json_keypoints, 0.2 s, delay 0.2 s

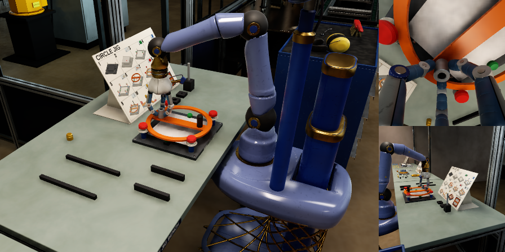R 417 115 81, 0 0 -100, -31 95 0, 25, tips 0 -21 147, 18 10 147, -17 10 147. Base. Camera -186 1125 747, 37 -77 -53, -90 -43 0
{"arm": {"points": [417.0, 114.3, 201.2, 423.7, 93.3, 81.1, 410.0, 135.9, 81.2], "thumb": [0.0, -20.8, 146.6], "index": [17.8, 10.1, 146.6], "middle": [-17.4, 9.8, 146.8]}, "base": [0.0, 0.0, 0.000]}

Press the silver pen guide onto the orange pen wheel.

{"arm": {"points": [417.4, 111.2, 210.7, 424.3, 89.7, 90.6, 410.2, 133.4, 90.8], "thumb": [0.0, -20.5, 146.2], "index": [16.3, 9.3, 145.6], "middle": [-16.0, 9.2, 145.8]}, "base": [0.0, -0.1, 0.000]}
